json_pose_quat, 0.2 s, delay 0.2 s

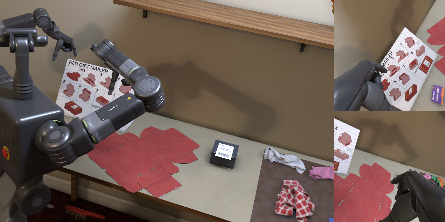R 435 27 373, 0 0 -100, 100 0 0, 72, tips 15 -12 123, 15 105 124, 6 43 75, -10 40 66, -21 39 61. L 406 448 371, 0 0 -100, -100 0 0, 72, tips 15 12 123, 15 -105 124, 6 -44 74, -10 -40 66, -21 -39 60. Base. Camera -495 -1154 1114, 63 61 -48, 74 -67 12
{"right": {"position": [0.435, 0.027, 0.373], "rotation": [0.000, 0.707, 0.707, -0.003], "gripper": 0.072, "thumb": [0.015, -0.012, 0.123], "index": [0.015, 0.105, 0.124], "middle": [0.006, 0.043, 0.075], "ring": [-0.010, 0.040, 0.066], "little": [-0.021, 0.039, 0.061]}, "left": {"position": [0.406, 0.448, 0.371], "rotation": [0.002, 0.707, -0.707, 0.001], "gripper": 0.072, "thumb": [0.015, 0.012, 0.123], "index": [0.015, -0.105, 0.124], "middle": [0.006, -0.044, 0.074], "ring": [-0.010, -0.040, 0.066], "little": [-0.021, -0.039, 0.060]}, "base": [0.000, 0.000, 0.000]}

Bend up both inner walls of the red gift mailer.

{"right": {"index": [0.016, 0.106, 0.124], "middle": [0.006, 0.044, 0.076], "little": [-0.021, 0.038, 0.060]}, "left": {"position": [0.405, 0.466, 0.342], "rotation": [0.018, 0.685, -0.729, 0.005], "index": [0.015, -0.106, 0.124], "middle": [0.007, -0.043, 0.074], "ring": [-0.010, -0.040, 0.067], "little": [-0.021, -0.038, 0.060]}}
